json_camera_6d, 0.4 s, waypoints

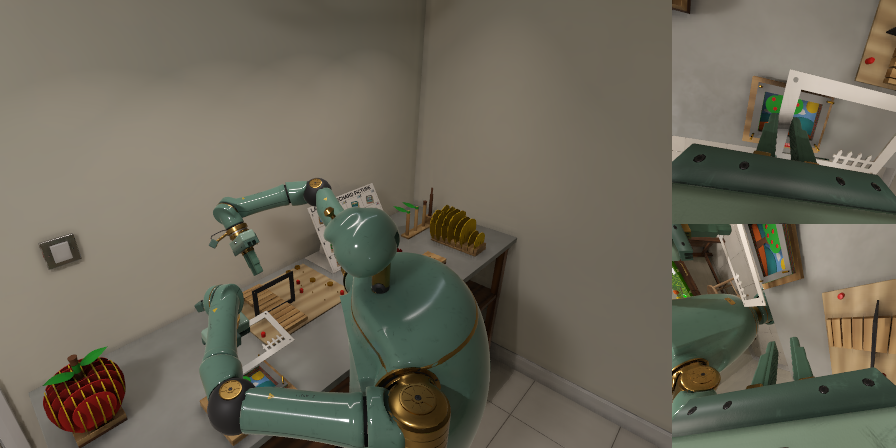R -248 145 1270, 45 89 -5, -51 31 80, 18. L -286 347 1073, -11 80 59, 72 -34 60, 17. Base. Camera 952, -2 -90 -44
{"right": {"position": [-0.248, 0.145, 1.270], "rotation": [-0.731, 0.336, -0.594, -0.511, 0.308, 0.802], "gripper": 0.018}, "left": {"position": [-0.286, 0.347, 1.073], "rotation": [-0.683, -0.495, 0.537, 0.722, -0.343, 0.601], "gripper": 0.017}, "base": [0.000, 0.000, 0.000]}

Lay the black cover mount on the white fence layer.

{"right": {"position": [-0.238, 0.137, 1.333], "rotation": [-0.721, 0.329, -0.610, -0.634, 0.043, 0.772], "gripper": 0.018}, "left": {"position": [-0.308, 0.422, 1.059], "rotation": [-0.693, -0.312, 0.650, 0.721, -0.316, 0.617], "gripper": 0.000}, "base": [0.000, 0.000, 0.000]}
